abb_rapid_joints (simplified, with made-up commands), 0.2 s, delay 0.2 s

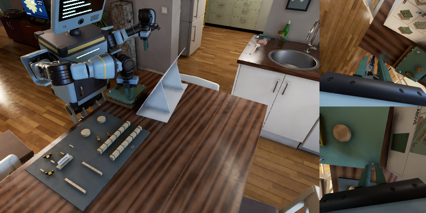R joints 118 14 -102 90 -72 83 -45, 443 -18 88, 0 0 -100, 88 48 0, 15. L joints 118 72 -71 126 118 -115 -93, 290 334 217, 1 -1 -100, 44 -90 1, 29. Torso joints 507. Base. Camera 1154 -691 780, -46 63 -63, 81 59 0
T_ROB_R: MoveAbsJ [118.1,13.8,-101.8,90.4,-72.4,82.9,-44.8], v10, fine, tool0;
T_ROB_R: g_MoveTo 14.9;
T_ROB_L: MoveAbsJ [118.5,72.1,-70.5,125.7,117.9,-114.8,-92.8], v10, fine, tool0;
T_ROB_L: g_MoveTo 28.7;
Set_torso [507.1];
Set_base [0.0,0.0,0.0];

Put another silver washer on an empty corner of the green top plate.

T_ROB_R: MoveAbsJ [117.6,13.6,-103.6,90.7,-72.8,80.9,-44.8], v50, fine, tool0;
T_ROB_R: g_MoveTo 12.1;
T_ROB_L: MoveAbsJ [118.3,72.1,-70.6,125.6,117.7,-114.7,-92.9], v10, fine, tool0;
Set_base [0.0,0.1,0.0];
